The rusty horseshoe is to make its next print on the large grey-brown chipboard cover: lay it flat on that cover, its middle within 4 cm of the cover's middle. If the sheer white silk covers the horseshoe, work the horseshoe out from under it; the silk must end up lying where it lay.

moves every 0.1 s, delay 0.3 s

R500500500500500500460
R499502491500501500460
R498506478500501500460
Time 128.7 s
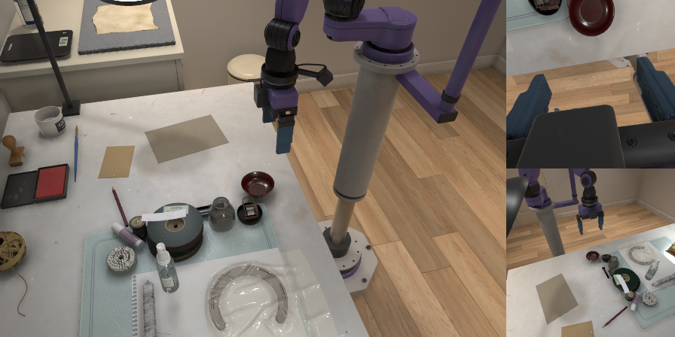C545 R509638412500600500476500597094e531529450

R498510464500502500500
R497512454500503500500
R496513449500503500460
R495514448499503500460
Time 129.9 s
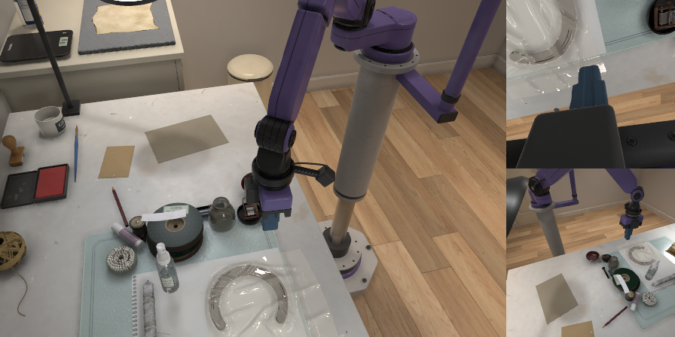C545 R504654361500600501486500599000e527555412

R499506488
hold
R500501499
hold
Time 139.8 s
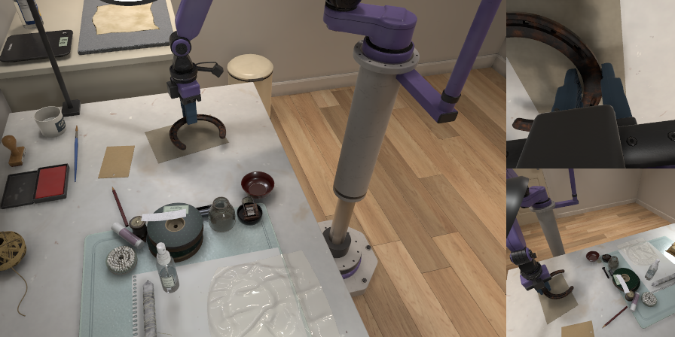C545 R452674474500600500457500590024e487560482

R500499500
hold
R501500500
R501507501
R501514502499499499500
R500514502
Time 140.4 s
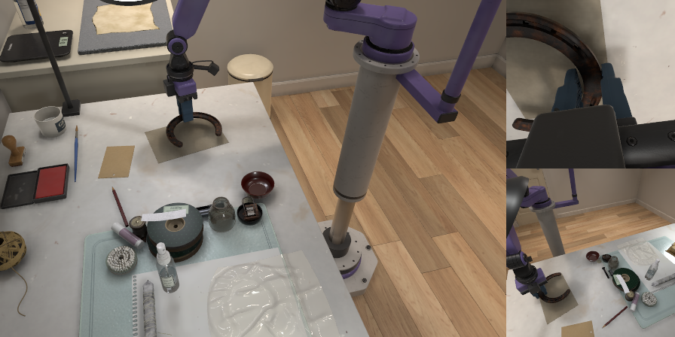C545 R450674476499600500456499590024e486561483

R500510501
R500506500
R500504499
hold
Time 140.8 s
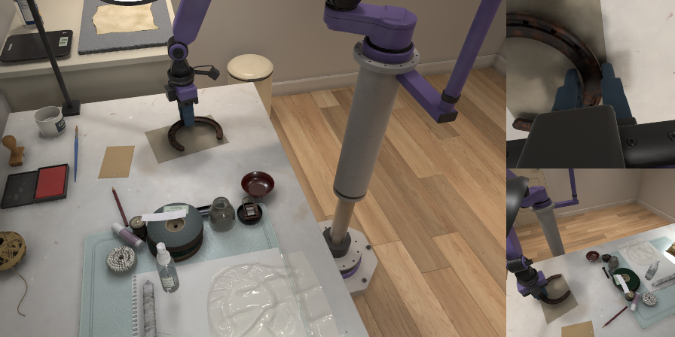C545 R450679477500600500455500589024e485565483

hold
R500501500500500500518
hold
hold
hold
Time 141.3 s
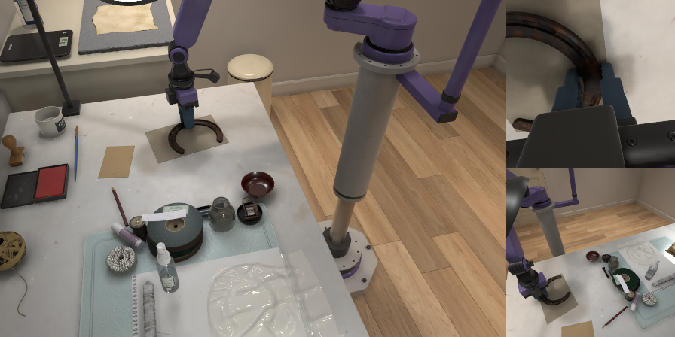C545 R450681477500600500455500589024e484566483

R500499500
R500493500
R502486500
R507481500
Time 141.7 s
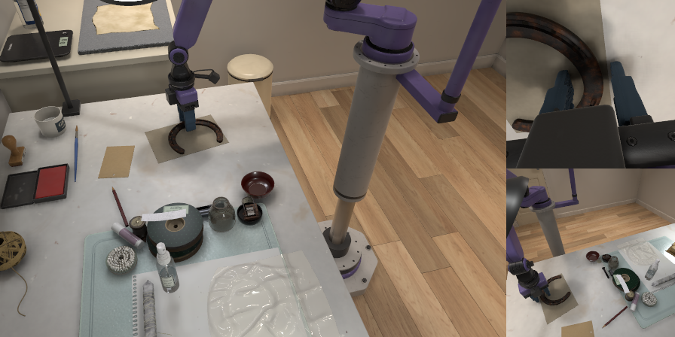C545 R450681477500600500455500589042e484566483

R514480501
R525484502
R534489502
R533494502e515485502
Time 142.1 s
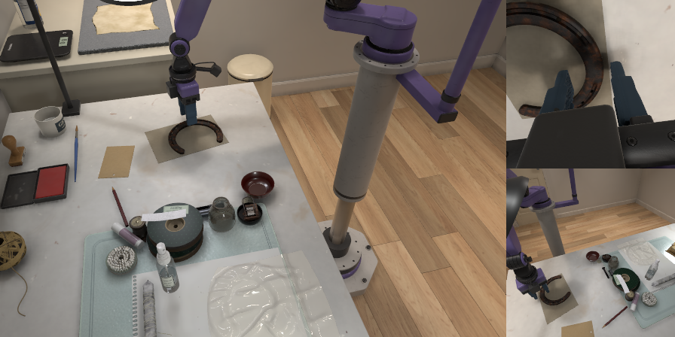C545 R452675477500600500455500589042e486562483

R526496502
R514498501
hold
hold
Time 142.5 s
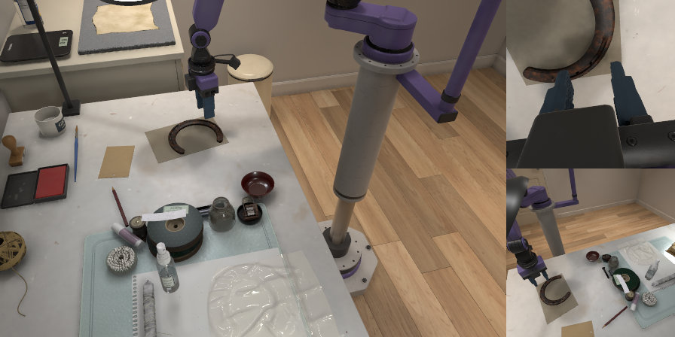C545 R466671478500600500455500589042e492553484

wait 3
R501500500
hold
R500500500
hold
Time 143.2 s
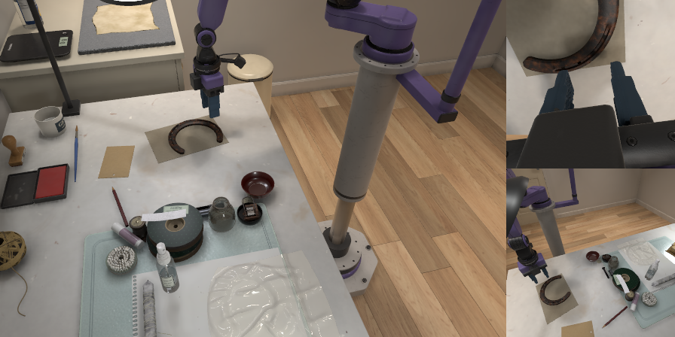C545 R468670478500600500455500589042e494551484

hold
hold
hold
hold
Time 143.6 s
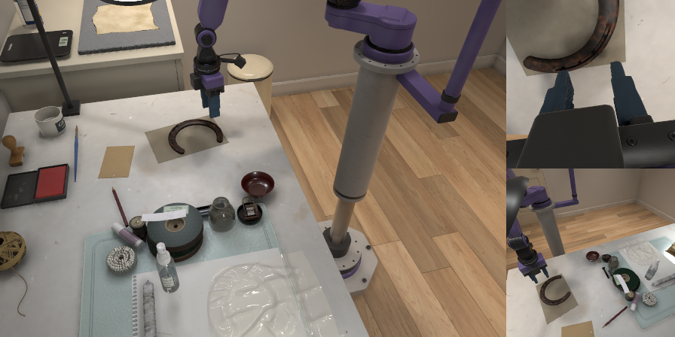C545 R468670478500600500455500589042e494551484

hold
hold
hold
hold
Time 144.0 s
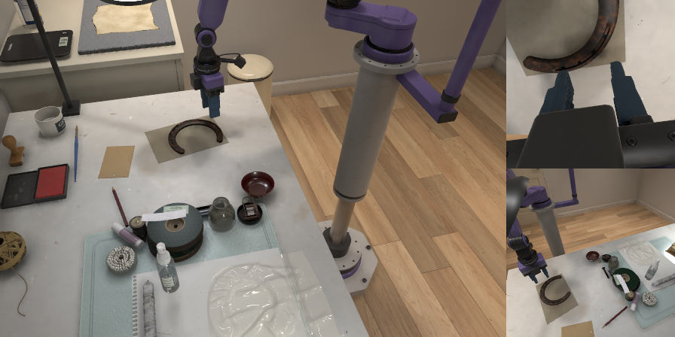C545 R468670478500600500455500589042e494551484

done
